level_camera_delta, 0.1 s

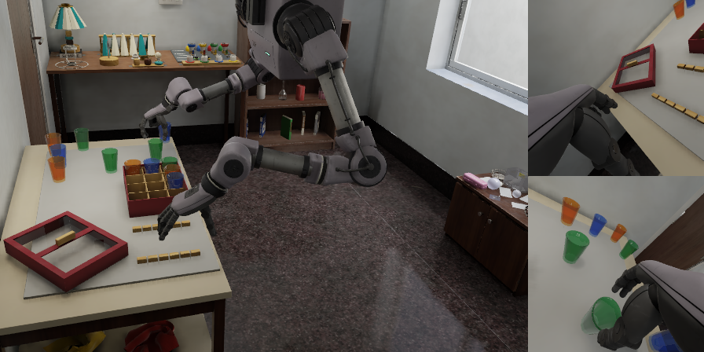R -381 750 1784, 0 100 0, -98 0 22, 63, tips 15 8 124, 24 85 125, 5 86 125, -11 40 66, -27 38 59. L -144 669 1011, 0 100 0, 100 0 3, 96, tips 15 12 123, 26 -105 124, 5 -106 125, -16 -106 122, -40 -102 103. Base. Camera 862, 3 45 89, 100 -6 0

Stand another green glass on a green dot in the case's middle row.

R502518498500500500491t500504500i499495500m500495500r500500500l500500500 L500500500 B500500500
